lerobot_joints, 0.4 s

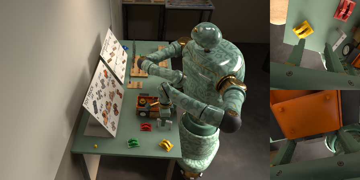R joints 92 2 -84 120 -141 125 98, 309 42 89, 1 0 -100, -43 -90 0, 83. L joints 122 47 -100 111 139 -108 79, 476 201 173, -1 -1 -100, -33 -95 1, 41. Torso joints 230. Base. Camera 859 813 1017, -26 -70 -66, -94 35 0
{"right_j1.pos": 91.9, "right_j2.pos": 2.3, "right_j3.pos": -84.2, "right_j4.pos": 119.9, "right_j5.pos": -141.2, "right_j6.pos": 125.0, "right_j7.pos": 98.1, "right_grip.pos": 76, "left_j1.pos": 122.0, "left_j2.pos": 46.5, "left_j3.pos": -100.1, "left_j4.pos": 111.5, "left_j5.pos": 138.7, "left_j6.pos": -107.9, "left_j7.pos": 79.0, "left_grip.pos": 37, "t1.pos": 229.8, "forward.pos": 0.0, "left.pos": 0.0, "turn_left.pos": 0.0}

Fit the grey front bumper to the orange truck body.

{"right_j1.pos": 91.1, "right_j2.pos": 2.6, "right_j3.pos": -85.1, "right_j4.pos": 119.9, "right_j5.pos": -142.0, "right_j6.pos": 124.2, "right_j7.pos": 98.2, "right_grip.pos": 67, "left_j1.pos": 122.0, "left_j2.pos": 46.5, "left_j3.pos": -100.1, "left_j4.pos": 111.4, "left_j5.pos": 138.7, "left_j6.pos": -107.9, "left_j7.pos": 79.0, "left_grip.pos": 37, "t1.pos": 229.8, "forward.pos": 0.1, "left.pos": 0.1, "turn_left.pos": 0.0}
